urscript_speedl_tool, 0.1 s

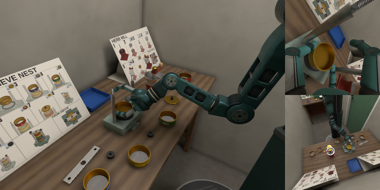R -72 469 644, -75 47 46, 26 -43 86, 95, tips 0 -54 152, 53 31 153, -46 26 152. Base. Camera 577, 2 55 83, 100 -3 0

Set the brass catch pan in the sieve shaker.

speedl(in_tool([-0.012, -0.009, 0.010, 0.00, 0.00, 0.00]), a=5)
rq_move(116)
set_thumb([0.000, 0.000, 0.000])
set_index([0.000, 0.000, 0.000])
set_middle([0.000, 0.000, 0.000])
set_base([0.000, 0.000, 0.00])
